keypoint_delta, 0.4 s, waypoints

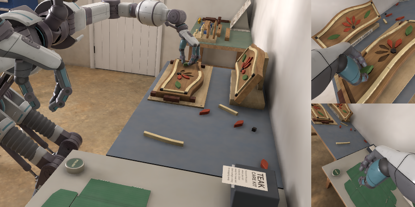R -239 336 668, -1 100 0, 97 0 23, 19, tips 21 39 153, 33 78 155, 9 78 155. L 204 546 1666, -8 99 -14, -83 2 56, 21, tips 22 -38 153, 34 -80 154, 9 -79 154. Camera 609, 3 44 90, 100 -6 0

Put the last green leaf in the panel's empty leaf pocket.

R500500500496500499504500501t500500500i500500499m500500500 L501503502506501497494501505t500496499i500501500m500503499
